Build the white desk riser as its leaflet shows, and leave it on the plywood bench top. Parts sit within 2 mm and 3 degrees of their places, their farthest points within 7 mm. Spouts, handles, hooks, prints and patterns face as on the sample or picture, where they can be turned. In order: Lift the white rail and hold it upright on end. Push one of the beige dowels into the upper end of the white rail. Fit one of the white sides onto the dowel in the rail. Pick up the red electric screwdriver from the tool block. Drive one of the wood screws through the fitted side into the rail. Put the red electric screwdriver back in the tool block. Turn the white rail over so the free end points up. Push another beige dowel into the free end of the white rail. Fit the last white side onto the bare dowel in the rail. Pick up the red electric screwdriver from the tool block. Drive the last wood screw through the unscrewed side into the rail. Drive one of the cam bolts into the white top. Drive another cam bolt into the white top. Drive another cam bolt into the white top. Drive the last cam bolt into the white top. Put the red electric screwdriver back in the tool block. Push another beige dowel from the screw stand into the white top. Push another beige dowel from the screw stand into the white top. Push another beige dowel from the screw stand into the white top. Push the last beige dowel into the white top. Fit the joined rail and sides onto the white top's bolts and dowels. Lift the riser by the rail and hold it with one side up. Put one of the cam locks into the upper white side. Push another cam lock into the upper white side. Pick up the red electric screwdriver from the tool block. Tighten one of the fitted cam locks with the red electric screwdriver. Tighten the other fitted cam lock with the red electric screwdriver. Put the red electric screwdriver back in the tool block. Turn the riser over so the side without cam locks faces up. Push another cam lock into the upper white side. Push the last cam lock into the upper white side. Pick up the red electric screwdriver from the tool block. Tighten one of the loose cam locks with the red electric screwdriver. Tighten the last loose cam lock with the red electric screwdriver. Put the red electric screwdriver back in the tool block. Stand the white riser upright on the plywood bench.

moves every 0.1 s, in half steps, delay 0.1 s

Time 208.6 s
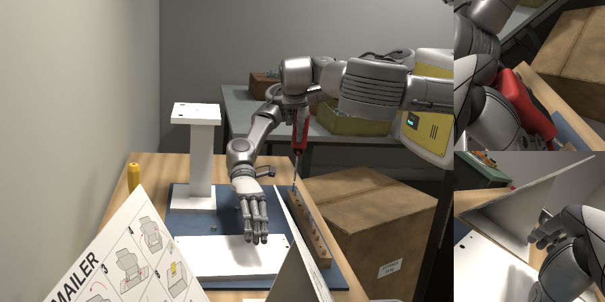C520 R527632465505588453511453413097t510495632i525609635m507608636r489609631e553579585 L561594542510600499486500401035t514475633i524424635m505424635r489453560e569535433

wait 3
L501500499
L500504497
L499508499e500500500
L499508499
L500506500
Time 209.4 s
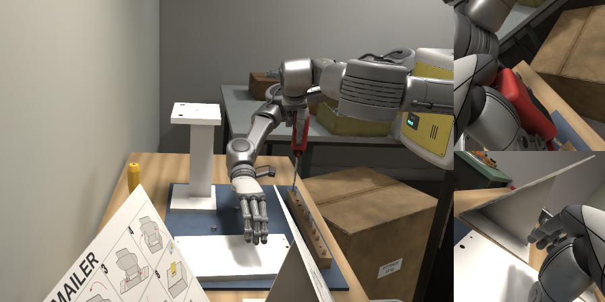C520 R527632465505588453511453413097t510495632i525609635m507608636r489609631e553579585 L561596542510600499486500401035t514475633i524424635m505424635r489453560e569535433

L501506499
hold
hold
hold
hold
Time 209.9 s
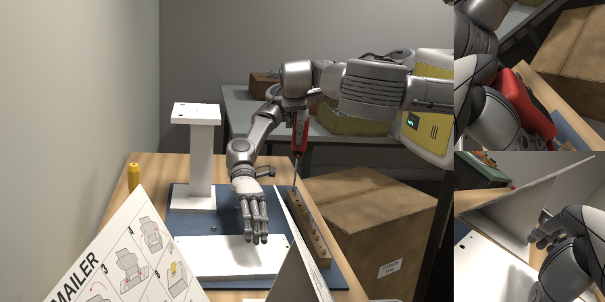C520 R527632465505588453511453413097t510495632i525609635m507608636r489609631e553580585 L561596542510600499486500401035t514475633i524424635m505424635r489453560e569536433

hold
hold
hold
hold
hold
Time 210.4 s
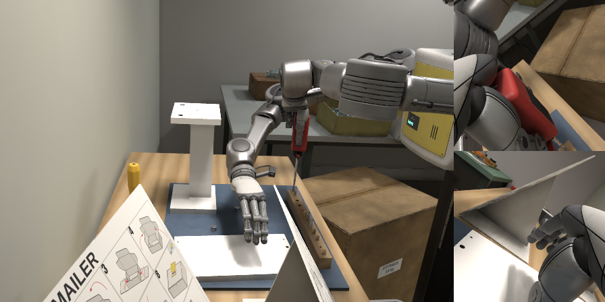C520 R527632465505588453511453413097t510495632i525609635m507608636r489609631e553580585 L561596542510600499486500401035t514475633i524424635m505424635r489453560e569536433

hold
L500504500
hold
hold
Lt509453479m500526488
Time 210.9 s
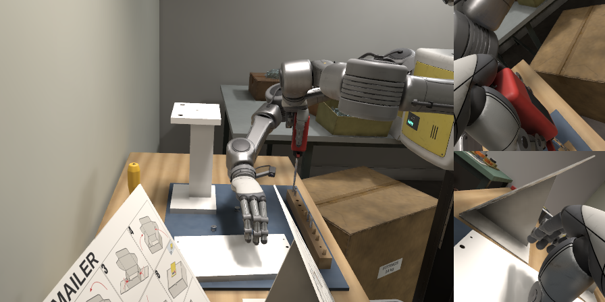C520 R527632465505588453511453413097t510495632i525609635m507608636r489609631e553580585 L561596542510600499486500401035t514475633i524424635m505424635r489453560e569536433

hold
hold
hold
hold
hold
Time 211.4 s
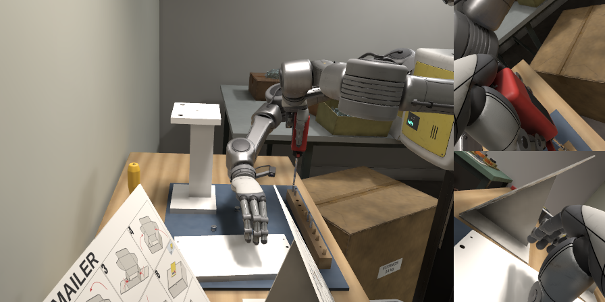C520 R527632465505588453511453413097t510495632i525609635m507608636r489609631e553580585 L561596542510600499486500401035t514475633i524424635m504424635r489453560e569536433

hold
hold
Lt508453479i499525492m501525488
Lt508453479
Lt508453479
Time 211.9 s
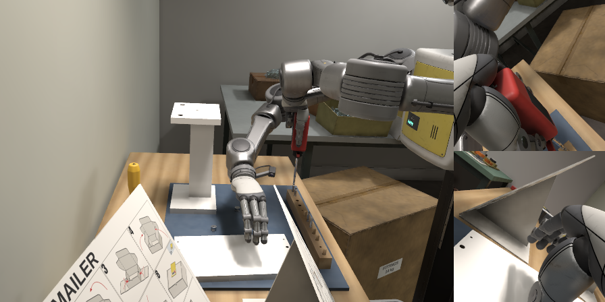C520 R527632465505588453511453413097t510495632i525609635m507608636r489609631e553580585 L561596542510600499486500401035t514475633i525424635m504424635r489453560e569536433

Lt508453479
Lt508453479
Lt508453479
Lt508453479
L499502499t508453479
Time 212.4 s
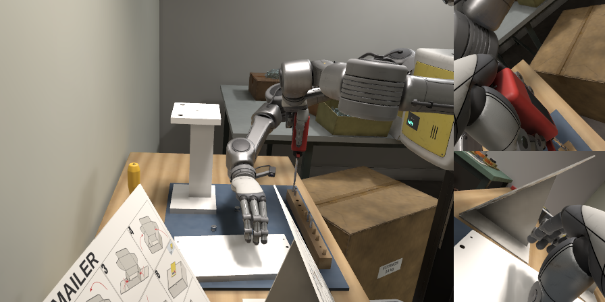C520 R527632465505588453511453413097t510495632i525609635m507608636r489609631e553580585 L561596542510600499486500401035t514475633i526424635m505424635r489453560e569536433

L499498499t508453479
L501492499t508453479
L501486499t508453479
L500480500t508453479
L500476500t508453479
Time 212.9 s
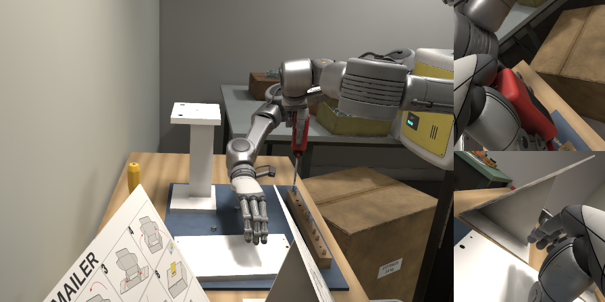C520 R527632465505588453511453413097t510495632i525609635m507608636r489609631e553579585 L561595542510600499486500401035t514475633i526424635m505424635r489453560e569535433

L500468500t508453479
L499460499t508453479
L500450497t508453479
L500442492t508453479
L499432473500496500500t508453479e517462478
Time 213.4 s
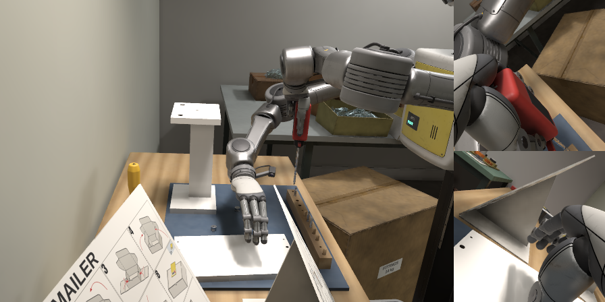C520 R527632465505588453511453413097t510495632i525609635m507608636r489609631e553579585 L561585541510600499486500401035t514475633i526424635m505424635r489453560e570529432

L497428453500492500500t508453479e528458462
L497424433500488500500t508453479e541460441
L497424419499486499500t508453479e548466434
L496424412499486499500t508453479e554468432
L496426412499486499500t508453479e556472435
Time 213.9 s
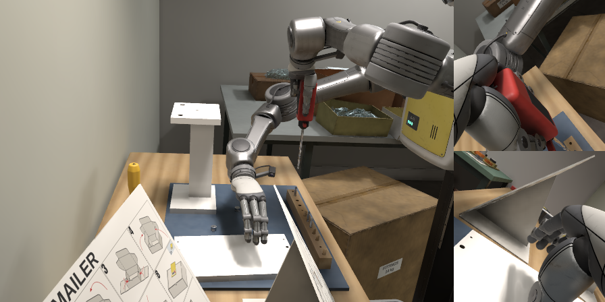C520 R527632465505588453511453413097t510495632i525609635m507608636r489609631e553579585 L560566526509600500495500400035t514475633i526424635m505424635r489453560e581519417

L495426414499486499500t508453479e559470440
L493426415499486499500t508453479e559472446
L486432413500486500500t508453479e556480452
L479444412499486499500t508453479e550488457
L462462412499486499500t508453479e539498465
